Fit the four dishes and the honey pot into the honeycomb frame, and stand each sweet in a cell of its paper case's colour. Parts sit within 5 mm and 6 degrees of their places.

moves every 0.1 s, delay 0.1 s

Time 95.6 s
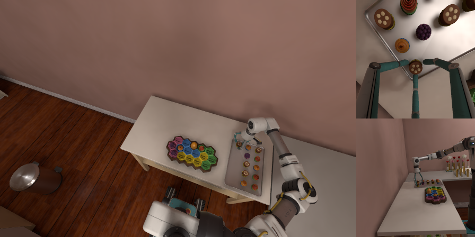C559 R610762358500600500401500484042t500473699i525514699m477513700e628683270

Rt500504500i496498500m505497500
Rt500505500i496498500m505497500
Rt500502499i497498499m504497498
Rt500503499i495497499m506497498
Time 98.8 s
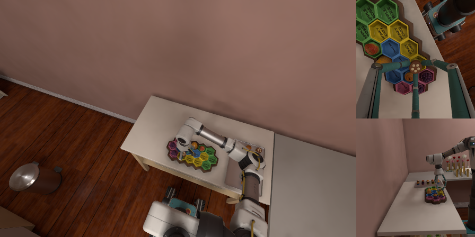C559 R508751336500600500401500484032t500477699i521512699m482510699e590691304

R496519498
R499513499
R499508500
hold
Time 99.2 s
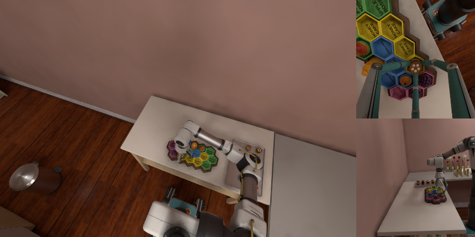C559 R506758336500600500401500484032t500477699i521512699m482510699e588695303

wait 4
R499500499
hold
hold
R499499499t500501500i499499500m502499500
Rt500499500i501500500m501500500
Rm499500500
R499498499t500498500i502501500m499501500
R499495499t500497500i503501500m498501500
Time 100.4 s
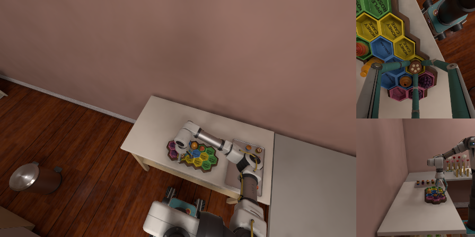C559 R506758336500600500401500484034t500476699i521512699m481511699e588695303

R499490499t500496500i503502500m498502500
R501482499t500491500i508505500m491505500
R505476497t500489501i510506501m488507500
R517479492i508504501
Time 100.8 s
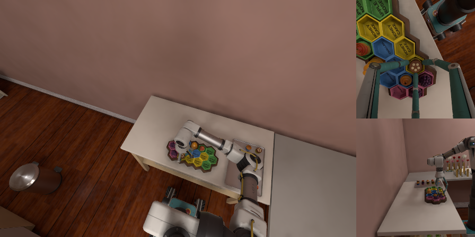C559 R506756335500600500401500484043t500471699i525514699m477513699e588694303

R531486485
R547493478
R556497474
R561499471
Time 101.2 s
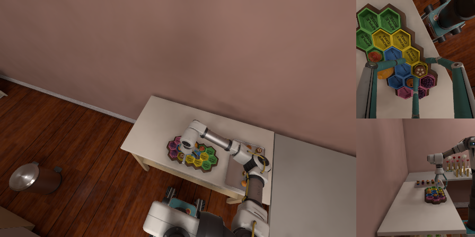C559 R516750331500600500401500484062t500463700i532518700m467519699e598691299

R562500471
R562501471
R562502472
R561502471
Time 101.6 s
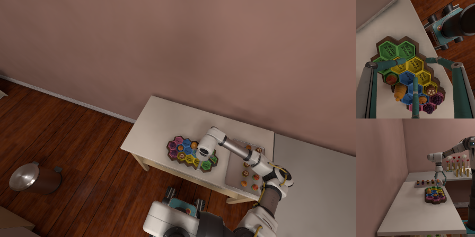C559 R537750322500600501401500484062t500463700i532518700m467519699e617690283

R561502471e544482437
R561502471
R562502472
R562502472
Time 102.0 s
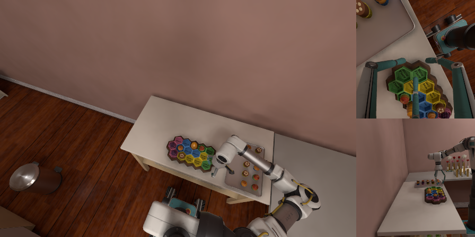C559 R559751312500600500401500484062t500463700i532518700m467519699e632684261

R562502471
R562502471
R561503471
R558504473
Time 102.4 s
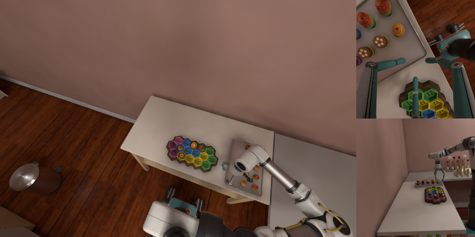C559 R581752302500600500401500484062t500463700i532518700m467519699e641676237

R553504476
R540505482
R526505488
R513503494
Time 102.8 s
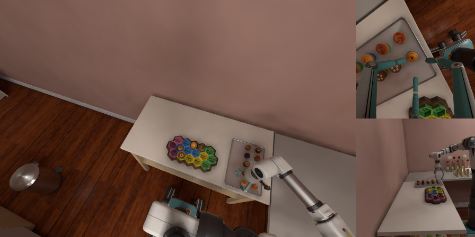C558 R600754294500600500401500484062t500463700i532518700m467519699e642668217

hold
R500499499
hold
hold
hold
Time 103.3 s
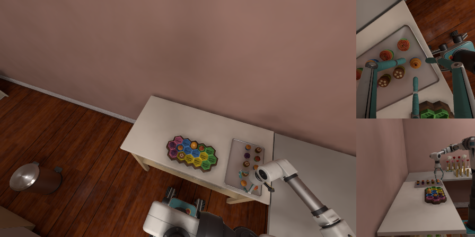C558 R603755292500600500401500484062t500463700i532518700m467519699e642666214

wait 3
R498504500t500506500i495498500m504498500
R498510501
R499515500t500506500i495498500m504498500
R499515500t500506500i496497500m504497500
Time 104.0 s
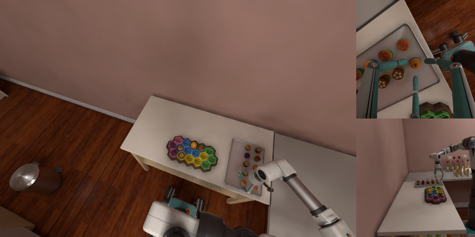C558 R603758293500600500401500484053t500468700i528517700m471517700e642667215

R499513499t500506500i496497500m504497500
R499510500t500506500i496497500m504497500
R499505500t500506500i495497500m505498500
Rt500506500i495498500m505498500
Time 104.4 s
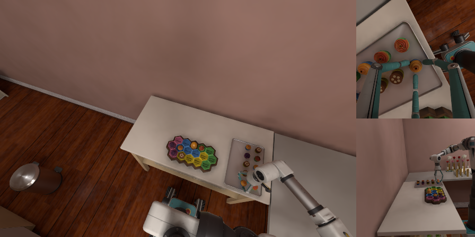C558 R604763293500600500401500484039t500476700i523513700m476514699e642669216

Rt500506500i495498500m504498500
Rt500501500i500499500m504497500
Rt500504498i495496498m505497498
Rt500505498i494495498m506497498
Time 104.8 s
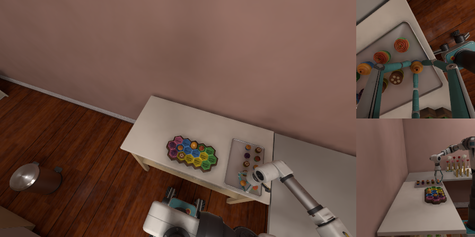C558 R603763293500600500401500484035t500478700i522512700m479512700e642669216

Rt500506498i493496498m505498498
Rm504497499
hold
Rt500504499
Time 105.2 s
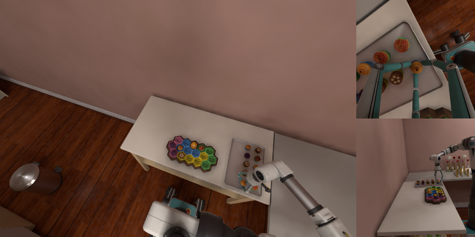C558 R603763293500600500401500484033t500480699i521512700m479513699e642669216

R499495499
R497491501
R490486506
R480483514e501503518
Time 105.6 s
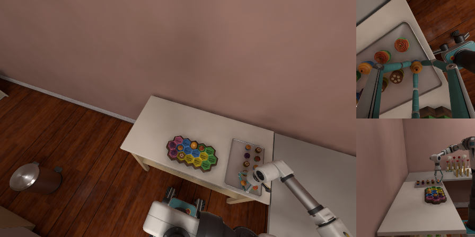C558 R603761293500600500401500484033t500480699i520512699m478512699e642669216

R467480524i495497499m506498499e500509534
R457479531e498515547
R450479535e494519557
R448480537e490519562
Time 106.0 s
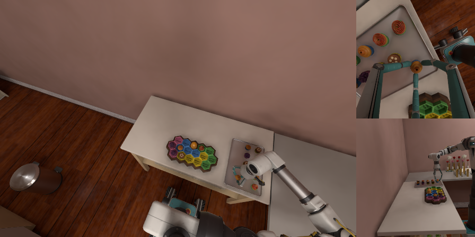C558 R590754303500600500401500484033t500480699i520512700m479513699e641674232

R447481538e486516565
R447482538
R447482538m504496498
R447482537
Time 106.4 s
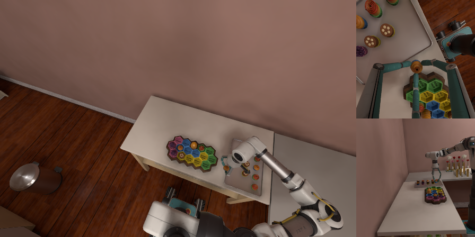C559 R572748316500600500401500484033t500480699i520512700m479513699e636679256

R447482538
R447483537
R447482538
R447483537
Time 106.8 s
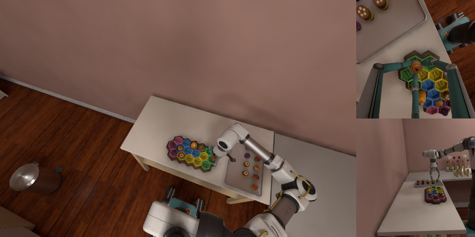C559 R556743328500600500401500484033t500480699i520512700m479512699e627681272

R446483538e459493552
R447484537i495497498m505498499e460481549
R446487538e458479546
R447492538
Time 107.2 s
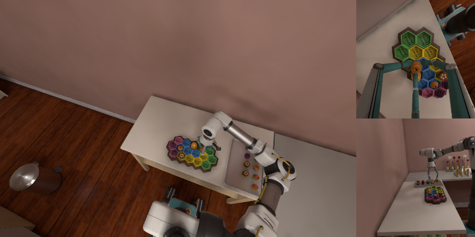C559 R538737341500600499401500484032t500480699i520512699m479512699e613679292

R447502538501500500500
R450512536
R458528530
R469541522
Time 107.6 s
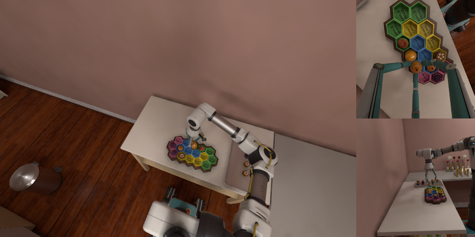C559 R519741356500600499401500484032t500480699i520512699m479512699e593677308

R481545512
R491541505
R497531501
R499522499
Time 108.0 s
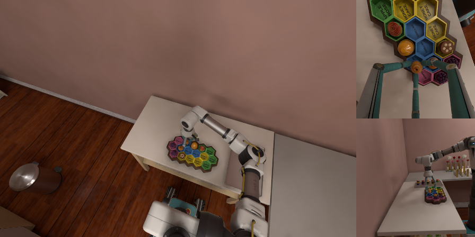C559 R515754359500600500401500484032t500480699i520512699m479512699e588682308

R499513499
R499508499
hold
hold
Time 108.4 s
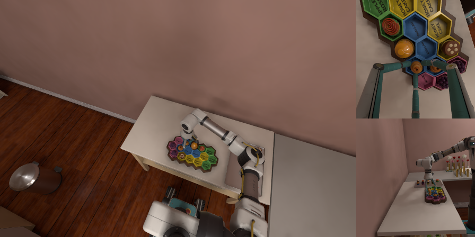C559 R515759359500600500401500484032t500480699i519511699m479512699e588685308

hold
Rt500502500i498499500m503499500
R499499499t500501500i499500500m501500500
Rt500499500i501500500m499501500
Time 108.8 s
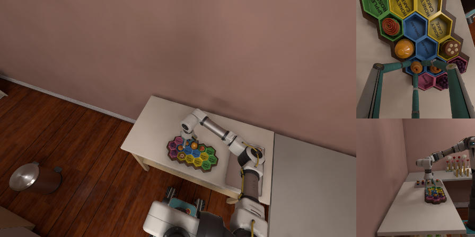C559 R515759359500600500401500484032t500479700i519511699m479512699e588686308

Rt500499500i502501500m498501500
R498495499t500498500i503501500m497502500
R498490499t500497500i503502500m497502500
R498479499t500490500i508504501m493505501
